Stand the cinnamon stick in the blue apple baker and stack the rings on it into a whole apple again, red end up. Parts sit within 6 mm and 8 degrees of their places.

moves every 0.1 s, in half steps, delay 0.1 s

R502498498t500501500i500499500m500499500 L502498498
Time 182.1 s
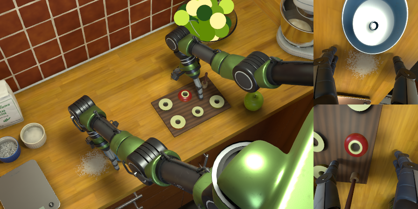C559 R542852484500600500431500572126t500425646i512574647m488574647e586766438 L462852408500600500569500428126t500575645i512426647m488426647e506765362

R502496500502502500500t500509500i500491500m500491500 L498494502502500502500
R500494504502508500500t500512500i500488500m500488500 L493490507507500505500
R501492510506516499500t500511500i500489500m500489500 L483484514511500511500
R500490518508526501500t500510499i500490499m500490499 L474478519518498518500
R501488522512534499500t500511500i500489500m500489500 L470472518525498523500
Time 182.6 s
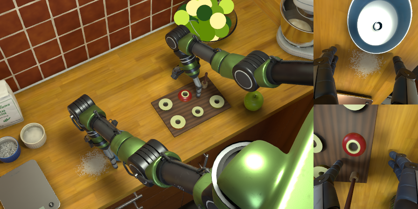C559 R542851486501600502435499576106t500437646i512561647m488561647e586765439 L460850410497600504569505428126t500575645i512426647m488426647e507766361

R501486526512540499500t500511500i500489500m500489500 L469468510529496529500
R503484526512544499500t500512500i500488500m500488500 L477464493532496531500
R503484526512548499500t500511500i500489500m500489500 L485460476532494533500
R504484522510548499500t500511500i500489500m500489500 L495454456532492535500
R504484518510548497500t500511500i500488500m500488500 L505446441532492535500
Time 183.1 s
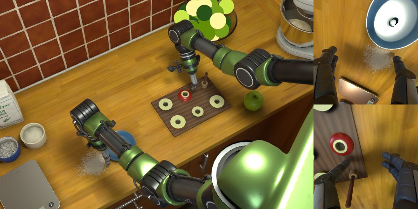C559 R542849491503600509459493591073t500454646i512544647m488544647e587765440 L454844411477595523567533434126t500575645i512426647m488426647e516777350

R505486511508548497500t500512500i500488500m500488500 L520434425530490533500
R505486507506548495500t500512500i500488500m500488500 L530426412528490533500
R506488499506548495500t500512500i500488500m500488500 L539420405528490531500
R505488491504548496500t500506499i500495499m500495499 L545416402525490529500
R506488479504548496500t500517495i500487497m500487497 L549414404521490528500
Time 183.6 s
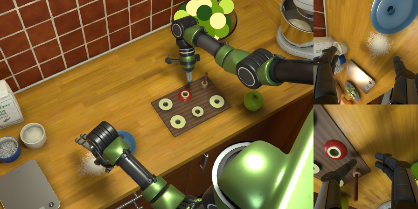C559 R542847494510599512492489599039t500472646i512527647m488527647e589765441 L458830395455580539561560448126t500575645i512426647m488426647e535790329

R509486471504548496500t500506499i500496499m500496499 L554412407519490526500
R515482470504548496500t500514496i500489498m500489498 L555414413517490522500
R522474479506548495500t500494502i500503501m500503501 L553418421514492519500
R530464499508548497500 L545432436512492515500
R534460518510548497500 L535448452509494511500
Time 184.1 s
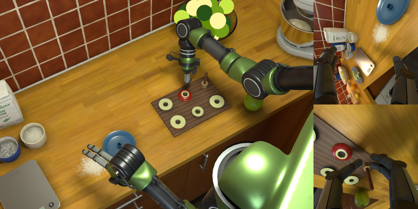C559 R545843489517598510525486596021t500481644i512520645m488520645e594772435 L468812378441566545553575460126t500575645i512426647m488426647e555792312

R536460532510548499500i500503501m500503501 L523466469505496507500
R537462540510548501500
R535466538508548503500
R532468535509548505500
R529474527507548507500 L502498498
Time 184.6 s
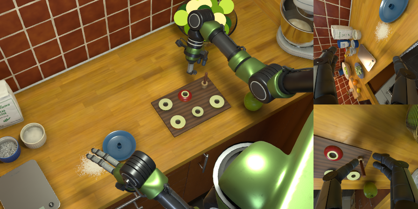C559 R552836496521597510555480581032t500475645i512524647m488524647e600775434 L471807373437562546550578463126t500575645i512426647m488426647e562792307

R528478519507548507500
R527484509505548509500
R522486501505548511500
R519492490504546514500
R516494482502546514500
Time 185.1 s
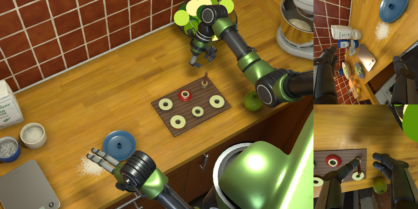C559 R557832499518598507580482557032t500475645i512524647m488524647e606779432 L471807373437562546550578463126t500575645i512426647m488426647e562792307

R513496472500546516500
R510494465498546518500
R507494459498542518500
R505494455496538519500
R503494459496532517500
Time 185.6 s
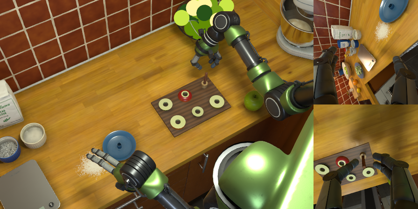C559 R559831493508600503595492529032t500475645i512524647m488524647e613785423 L471807373437563546550578463126t500575645i512426647m488426647e562792307

R502494468496526515500
R501494478
R501496488499508506500
hold
hold
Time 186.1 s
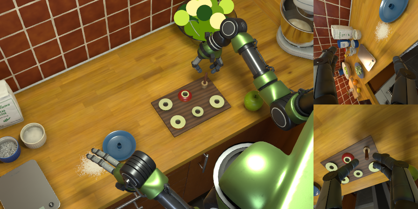C559 R559830488500600500599500516032t500475645i512524647m488524647e618788416 L471807373437562546550578463126t500575645i512426647m488426647e562792307

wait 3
R502498496 L502498496
R504498496
L502498496
hold
hold
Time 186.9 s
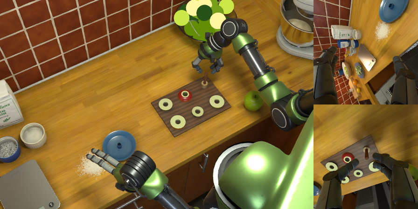C559 R559830488500600500599500515032t500475645i512524647m488524647e618788416 L471807373437562546550578463126t500575645i512426647m488426647e562792307

Ri500499500m500499500
R500502498t500504500i500495500m500495500
R500508498
R498516496t500504500i500495500m500495500
R500526496t500504500i500495500m500495500
R500532496t500504500i500495500m500495500
R500534498t500504500i500495500m500495500
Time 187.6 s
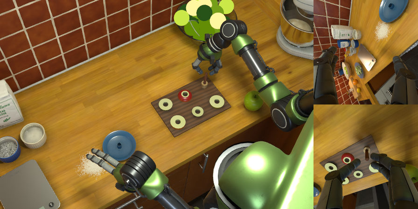C559 R559832488500600500599500515022t500480645i512518647m488518647e618788415 L471807373437563546550578463126t500575645i512426647m488426647e562792307

R500528498t500504500i500495500m500495500
R500520498t500504500i500495500m500495500
Rt500504500i500495500m500495500
Rt500504500i500495500m500495500
Rt500504501i500495500m500495500
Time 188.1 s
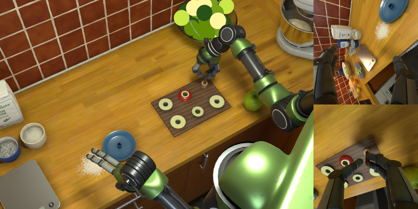C559 R558838487500600500599500515008t500486645i512511647m488511647e618788415 L471807373437563546550578463126t500575645i512426647m488426647e562792307

Rt500504501i500495500m500495500
Rt500505500i500495500m500495500
Rt500502499i500498499m500498499
hold
hold
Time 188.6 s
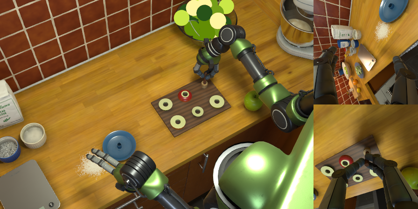C559 R558838487500600500599500515000t500490646i512506647m488506647e618788415 L471807373437563546550578463126t500575645i512426647m488426647e562792307

hold
hold
R502484498t500502499i500498499m500498499
R502470498
R500448496
R491432489
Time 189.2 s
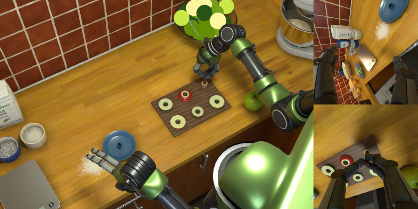C559 R558836487499600500599501515000t500490645i512506646m488506646e618788415 L471807373437563546550578463126t500575645i512426647m488426647e562792307

R466424470
R437428445
R413448421
R397468409
R390486402
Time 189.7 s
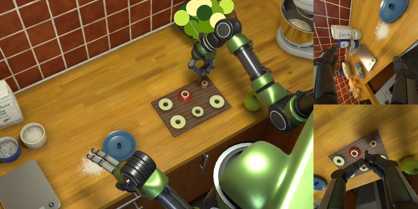C559 R550823481500600500599500515000t500490645i512506646m488506646e616788414 L472807373437562546550578463126t500575645i512426647m488426647e562792307

R388496400500500500500
R388500400
R388502400
R388502398
R388502398
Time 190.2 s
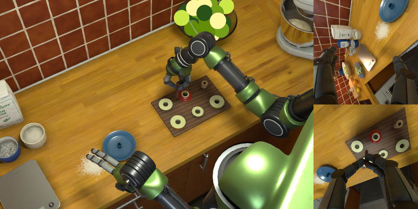C559 R527822461500600500599499515000t500490645i512506646m488506646e609788410 L471807373437563546551578463126t500575645i512426647m488426647e562792307

R388502400
R388502400
R388502400
R388502398
R388506400
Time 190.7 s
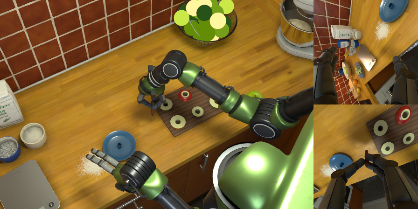C559 R504823441501600500599499515000t500490645i512506646m488506646e597784407 L471807373437563546551578463126t500575645i512426647m488426647e562792307

R388510402
R395520407
R406530416 L504498500
R432536437
R461536460
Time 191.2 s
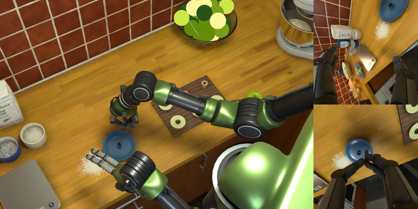C559 R481826422501600500599499515000t500490645i512506646m488506646e582777403 L471807372437563546551578463126t500575645i512426647m488426647e562792307

R484526482
hold
hold
hold
hold
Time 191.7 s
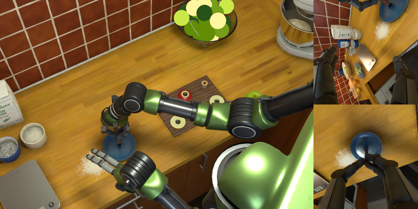C559 R475831417500600500599500515000t500490645i512506646m488506646e578775402 L471807373437563546551578463126t500575645i512426647m488426647e562792307

hold
hold
R504498502
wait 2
R504498502
hold
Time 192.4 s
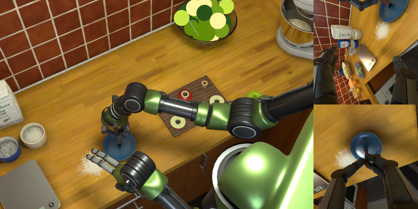C559 R476831418500600500599500515000t500490645i512506646m488506646e578775402 L471807372437563546551578463126t500575645i512426647m488426647e562792307

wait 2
R502500500
R500504500
R500510500
R500514500
R500520500
R502524500
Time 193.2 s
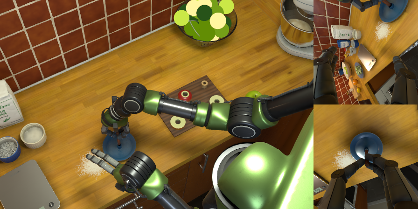C559 R475833418500600500599500515000t500490645i512506646m488506646e578774402 L471807372437563546551578463126t500575645i512426647m488426647e562792307

R502524498
R502522498
R502518498
R502512500
hold
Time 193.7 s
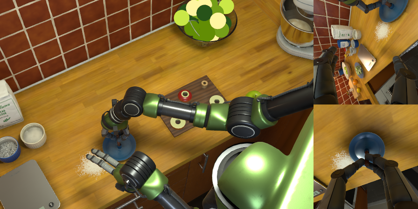C559 R475838418500600500599500515000t500490645i512506646m488506646e577774402 L471807372437563546551578463126t500575645i512426647m488426647e562792307

hold
hold
R504500500m500499500
R504502500t500500499i500501500m500501500
Rt500497500i500505500m500506500
R502504500t500494500i500508500m500508500
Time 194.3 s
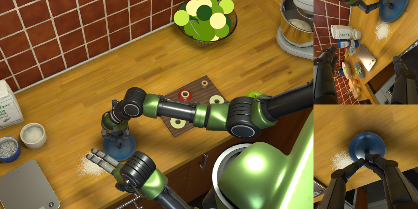C559 R475839418500600500599500515000t500490645i512506646m488506646e577774402 L471807372437563546551578463126t500575645i512426647m488426647e562792307

R502504500t500494501i500508501m500508501
R502504500m500506501
Ri500503500m500503500
Ri500501500m500501500
hold
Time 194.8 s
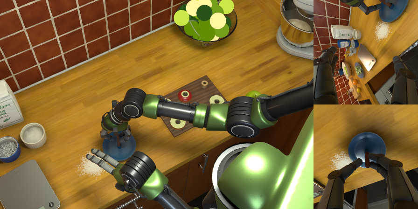C559 R475840418500600500599500515014t500484646i512515647m488515647e577774402 L471807372437563546551578463126t500575645i512426647m488426647e562792307

hold
hold
hold
hold
R502484500t500499500i500501500m500501500
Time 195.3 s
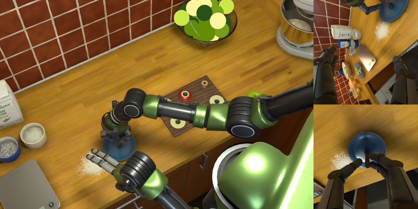C559 R475840418500600500599500515014t500484646i512515647m488515647e577774402 L471807372437563546551578463126t500575645i512426647m488426647e562792307

R506468501t500490500i500510500m500510500
R517438506t500482500i500518500m500518500
R536420516t500478500i500523500m500522500
R568434532m500517500
R600462549
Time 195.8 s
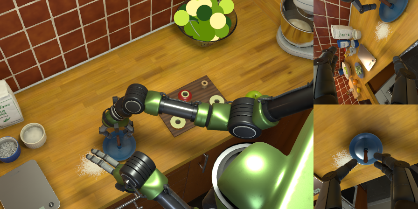C559 R477832418500600500599500515045t500468646i512530647m488530647e579775402 L471807372437563546551578463126t500575645i512426647m488426647e562792307

R622494561
R630512564i500501500
R632522565
R632526563
R634526563
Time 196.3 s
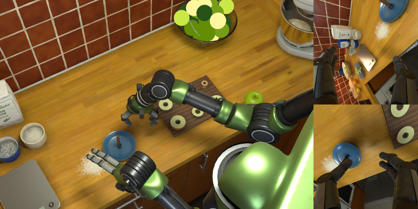C559 R499829430499600500599501515063t500460646i512539647m488540647e597785403 L472807373437563546551578463126t500575645i512426647m488426647e562792307

R632526563
R632526563
R632528565
R632532563
R628536564
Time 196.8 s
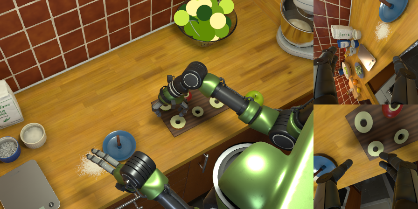C559 R525835443499600500599501515063t500460646i512540647m488540647e616791400 L472807373437562546551578463126t500575645i512426647m488426647e562792307

R619544557
R606550550
R579550535
R549544523
R523528509
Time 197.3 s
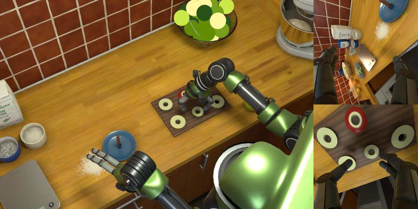C559 R548844454499600500599501515063t500460646i512540647m488540647e627792395 L472807373437562546550578463126t500575645i512426647m488426647e562792307

hold
R504504500
hold
hold
R502506498t500504500i500496500m500496500
R500512498t500505500i500495500m500495500
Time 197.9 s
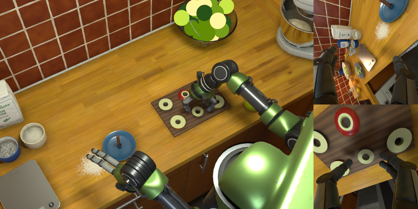C559 R551848455500600500599500515063t500460646i512540647m488540647e628792395 L472807373437563546551578463126t500575645i512426647m488426647e562792307

R500524498t500505500i500495500m500495500
R500530498t500505500i500495500m500495500
R500530498t500505500i500495500m500495500
R502524500t500505500i500495500m500495500
Rt500505500i500495500m500495500
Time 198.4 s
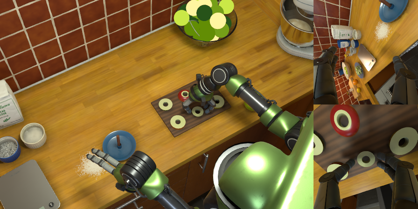C559 R551852455500600500599500515049t500467646i512533647m488533647e628792395 L472807373437563546551578463126t500575645i512426647m488426647e562792307

Rt500505500i500494500m500494500
Rt500506500i500494500m500494500
Rt500501500i500494500m500498500
Rt500503499i500498499m500498499
Rt500507498i500496499m500495499
R500500498t500511497i500494498m500493498
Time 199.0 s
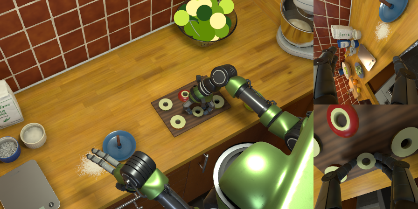C559 R551854455500600500599500515040t500471646i512527647m488528647e628792395 L472807373437562546550578463126t500575645i512426647m488426647e562792307

hold
Ri500492498m500492498
hold
hold
hold
R500498498
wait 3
R502484498
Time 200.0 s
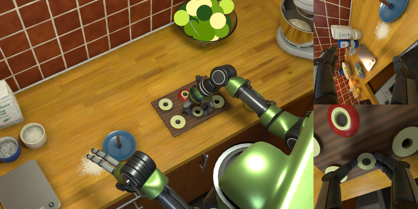C559 R551854455500600500599500515037t500473645i512527647m488527647e627792395 L472807373437563546551578463126t500575645i512426647m488426647e562792307

R502466498
R500432496
R491404493
R468388482
R440390469
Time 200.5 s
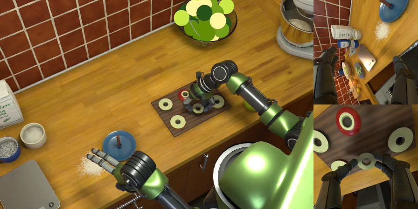C559 R550845455500600500599500515037t500473645i512527647m488527647e628792395 L472807373437562546550578463126t500575645i512426647m488426647e562792307

R412410452
R391432442
R378456433
R369474430
R367488431
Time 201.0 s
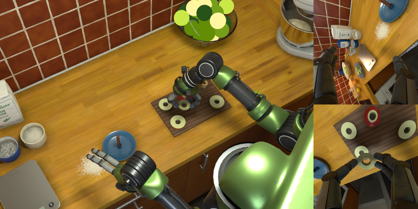C559 R533828446500600501599500515037t500473645i512527647m488527647e619791400 L472807373437563546551578463126t500575645i512426647m488426647e562792307

R367498429
R367504429
R367506429
R367506431
R369504430
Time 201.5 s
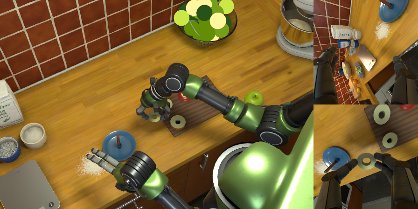C559 R505828433501600500599499515037t500473645i512527647m488527647e601787403 L471807373437563546551578463126t500575645i512426647m488426647e562792307

R374504434
R382504439
R408504450
R436502465
R465500480
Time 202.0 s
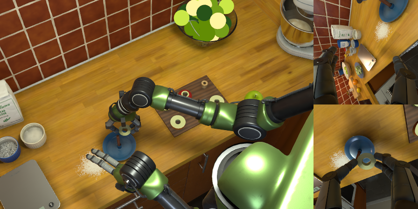C559 R480829420501600500599499515037t500473645i512527647m488527647e581777402 L471807372437563546551578463126t500575645i512426647m488426647e562792307

hold
hold
hold
hold
hold
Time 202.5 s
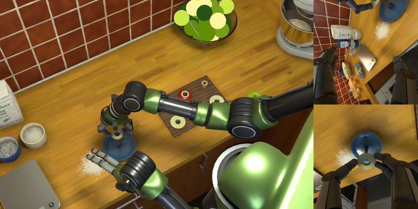C559 R475829417500600500599500515037t500473645i512527647m488527647e578774402 L471807372437563546551578463126t500575645i512426647m488426647e562792307

hold
hold
R504498502
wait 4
R504508502
R504520504
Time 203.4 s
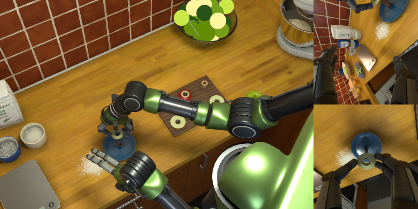C559 R475830418500600500599500515037t500473645i512527647m488527647e578775402 L471807372437563546551578463126t500575645i512426647m488426647e562792307

R504544504
R502566502
R502580502
R502584500
R504572500
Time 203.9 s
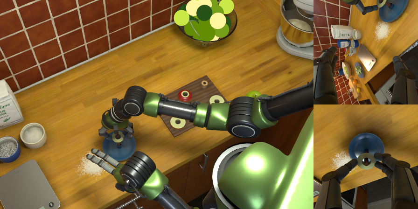C559 R475839418500600500599500515037t500473645i512527647m488527647e577774402 L471807372437563546551578463126t500575645i512426647m488426647e562792307

R504556500
R504542500
R504534500
R504528500
R502522500
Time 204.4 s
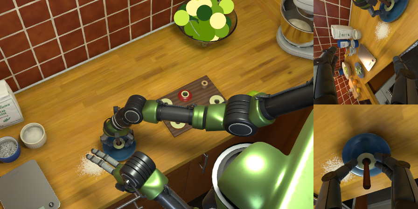C559 R476851418500600500599500515037t500473645i512527647m488527647e575772403 L471807372437563546551578463126t500575645i512426647m488426647e562792307

R502514500
hold
hold
hold
Rt500507499i500494499m500494499
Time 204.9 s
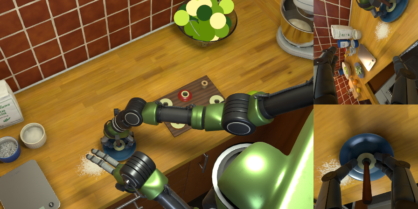C559 R475854418500600500599500515037t500473645i512527647m488527647e573771403 L471807372437563546551578463126t500575645i512426647m488426647e562792307

Rt500502500i500498500m500498500
Rt500499500i500501500m500501500
Rt500498500i500502500m500502500
Rt500497500i500503500m500503500
hold
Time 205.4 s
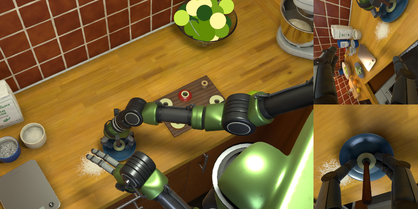C559 R475854418500600500599500515041t500471646i512528647m488529647e573771403 L471807372437563546551578463126t500575645i512426647m488426647e562792307

hold
hold
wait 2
R502486500t500492500i500508500m500508500
R502470500t500486500i500514500m500513500
R504440500m500512500
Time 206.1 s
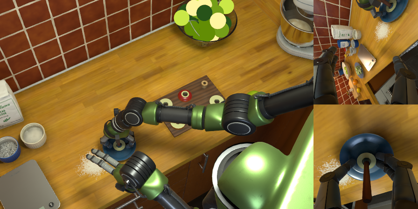C559 R475854418500600500599500515052t500465646i512534647m488534647e574771403 L471807372437563546551578463126t500575645i512426647m488426647e562792307

R504414500
R509390505
R518380514
R541396538
R564426563
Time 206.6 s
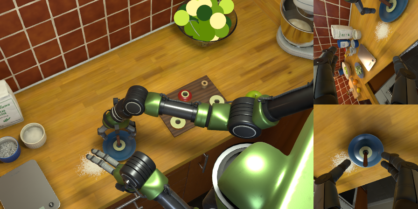C559 R477835419499600500599501515072t500455646i512544647m488544647e578775402 L471807372437563546551578463126t500575645i512426647m488426647e562792307

R584462583
R593492594
R598512598
R598522598
R597526596
